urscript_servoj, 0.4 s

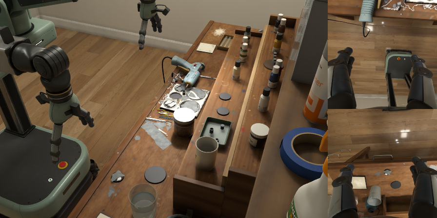R joints 8 99 168 0 -99 -98, 625 -251 137, 0 0 -100, 0 100 0, 126, tips 0 -75 146, 12 73 147, -12 73 147. L joints 17 101 147 0 -101 73, 584 329 147, 0 0 -100, 0 -100 0, 126, tips 0 75 145, 12 -74 147, -12 -74 147. Torso joints 537. Camera 1113 -729 779, -31 69 -65, 92 40 -2
servoj([0.1394, 1.7328, 0.168, -0.0002, -1.7325, -1.7071]) # right
rq_move(0) # right
set_thumb([0.000, -0.075, 0.146]) # right
set_index([0.012, 0.073, 0.147]) # right
set_middle([-0.012, 0.073, 0.147]) # right
servoj([0.2904, 1.7575, 0.147, 0.0000, -1.7577, 1.2800]) # left
rq_move(0) # left
set_thumb([0.000, 0.075, 0.145]) # left
set_index([0.012, -0.074, 0.147]) # left
set_middle([-0.012, -0.074, 0.147]) # left
set_torso([0.537])

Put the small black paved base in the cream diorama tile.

servoj([0.1189, 1.7228, 0.166, -0.0332, -1.6655, -1.3131]) # right
rq_move(61) # right
set_thumb([0.000, -0.058, 0.145]) # right
set_index([0.012, 0.052, 0.147]) # right
set_middle([-0.012, 0.052, 0.147]) # right
